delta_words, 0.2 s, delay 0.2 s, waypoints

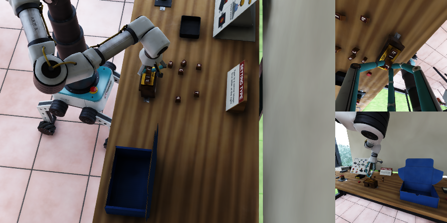R -66 1446 1002, -15 95 29, -98 -18 7, 14, tips 0 -28 200, 5 3 199, -6 3 200. Base. Camera 1568, 1 87 49, 100 -2 0

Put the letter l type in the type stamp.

R left 1 down 14 near 1 cw 1 tipright 1 close 14t500508498i497494498m503495498 B500500500
